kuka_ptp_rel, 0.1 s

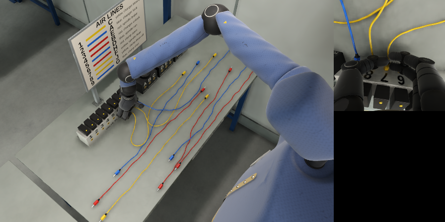R joints 86 25 -116 85 -59 -11 50, 858 -137 889, 17 -3 -98, -16 98 -5, 0, tips 0 -13 158, 15 7 159, -15 10 160. Torso joints 888. Base. Camera 125 410 2230, 36 -42 -83, -76 -65 0

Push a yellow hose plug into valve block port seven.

GRIP(22.7)
SET_thumb({thumb_x 0.0, thumb_y -2.0, thumb_z 0.2})
SET_index({index_x 0.0, index_y 2.1, index_z 0.6})
SET_middle({middle_x 0.0, middle_y 1.8, middle_z 0.5})
